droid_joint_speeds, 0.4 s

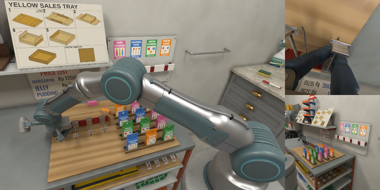R joints -45 64 65 -25 41 71, 616 480 849, 34 -5 -94, 16 99 0, 3. Torso joints 223. Base. Camera -40 434 1507, 69 -44 -57, -49 -87 7

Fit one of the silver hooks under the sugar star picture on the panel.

[0.06, -0.34, 0.25, 0.05, 0.06, -0.13, 1.00, 0.000, 0.000, 0.000, 0.000]
